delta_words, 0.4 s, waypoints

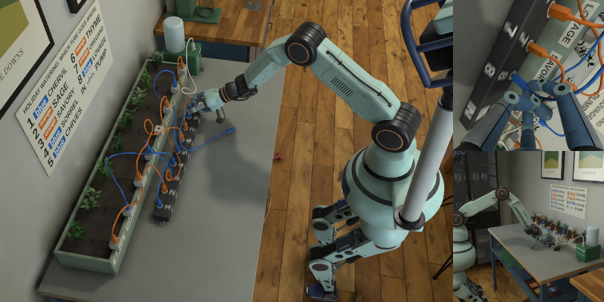R -139 1182 1178, -86 50 -2, -50 -86 5, 13, tips 0 27 105, 8 3 141, -8 2 143. Base. Camera 2072, 0 77 64, 100 -1 0

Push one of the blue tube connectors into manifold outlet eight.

R left 1 down 19 near 1 tipaway 0 close 12t500500501i487495492m513496492 B500500500
